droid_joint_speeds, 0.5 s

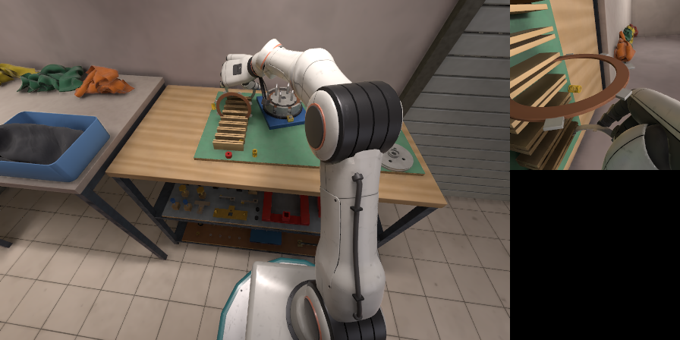R joints -16 28 79 46 35 -139, 818 303 861, 75 0 -66, -1 100 0, 92, tips 22 -11 177, 21 140 178, 9 64 89, -15 60 80, -31 60 73. Torso joints 253. Base. Head 5 52. Camera 17 164 1313, 62 6 -78, 9 -100 0

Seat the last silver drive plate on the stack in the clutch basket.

[0.00, -0.02, -0.05, -0.10, 0.04, 0.09, 0.43, 0.000, 0.000, 0.000, 0.000, 0.000, 0.000, 0.000, 0.000, 0.000, 0.000, 0.000, 0.000, 0.000, 0.000, 0.000, 0.000, 0.000, 0.000, 0.000, 0.00, 0.00]
